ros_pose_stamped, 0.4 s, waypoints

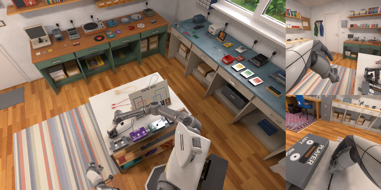R 661 -32 5, -36 23 -91, 54 84 0, 0, tips 18 40 122, 19 62 124, 7 47 80, -11 43 72. L 561 252 252, 39 -59 -70, -91 -16 -37, 14, tips 16 -29 122, 18 -72 124, 7 -47 80, -11 -44 71. Base. Camera 127 330 1408, 31 -52 -79, -87 -49 -2
right_pose: {position: {x: 0.6605, y: -0.0321, z: 0.0047}, orientation: {x: -0.274, y: -0.937, z: -0.061, w: 0.207}}
right_gripper: {position: 0.0000}
right_thumb: {thumb_x: 0.0179, thumb_y: 0.0400, thumb_z: 0.1224}
right_index: {index_x: 0.0191, index_y: 0.0616, index_z: 0.1242}
right_middle: {middle_x: 0.0069, middle_y: 0.0467, middle_z: 0.0804}
right_ring: {ring_x: -0.0106, ring_y: 0.0435, ring_z: 0.0718}
left_pose: {position: {x: 0.5613, y: 0.2516, z: 0.2525}, orientation: {x: 0.663, y: -0.642, z: 0.376, w: 0.083}}
left_gripper: {position: 0.0144}
left_thumb: {thumb_x: 0.0161, thumb_y: -0.0291, thumb_z: 0.1222}
left_index: {index_x: 0.0177, index_y: -0.0724, index_z: 0.1236}
left_middle: {middle_x: 0.0067, middle_y: -0.0470, middle_z: 0.0802}
left_ring: {ring_x: -0.0107, ring_y: -0.0438, ring_z: 0.0714}
base: {forward: 0.0000, left: 0.0000, turn_left: 0.000}

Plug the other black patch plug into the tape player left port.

right_pose: {position: {x: 0.6835, y: -0.0474, z: 0.0043}, orientation: {x: -0.275, y: -0.937, z: -0.060, w: 0.207}}
right_thumb: {thumb_x: 0.0176, thumb_y: 0.0391, thumb_z: 0.1225}
right_index: {index_x: 0.0191, index_y: 0.0612, index_z: 0.1241}
right_middle: {middle_x: 0.0068, middle_y: 0.0470, middle_z: 0.0810}
right_ring: {ring_x: -0.0104, ring_y: 0.0435, ring_z: 0.0718}
left_pose: {position: {x: 0.5612, y: 0.2517, z: 0.2524}, orientation: {x: 0.663, y: -0.642, z: 0.376, w: 0.083}}
left_gripper: {position: 0.0148}
left_thumb: {thumb_x: 0.0158, thumb_y: -0.0292, thumb_z: 0.1222}
left_index: {index_x: 0.0181, index_y: -0.0723, index_z: 0.1237}
left_middle: {middle_x: 0.0071, middle_y: -0.0475, middle_z: 0.0809}
left_ring: {ring_x: -0.0107, ring_y: -0.0438, ring_z: 0.0713}
base: {forward: -0.0003, left: -0.0009, turn_left: 0.001}
